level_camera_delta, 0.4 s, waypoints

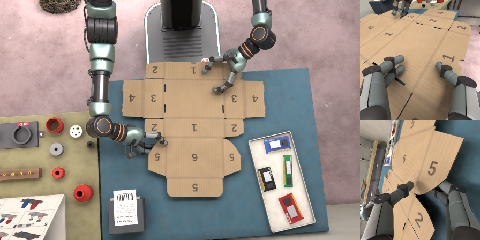R -73 1261 102, 79 57 -20, -60 69 -40, 26, tips 0 -21 145, 12 24 148, -12 20 147. L 114 1272 345, -71 49 -50, -49 16 86, 64, tips 0 41 146, 12 -40 147, -12 -40 147. Base. Camera 2161, 0 99 15, 100 0 0

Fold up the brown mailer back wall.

R500499500500500500499t500500500i500497499m500500500 L500517497506493503501t500500500i500500500 B500500500
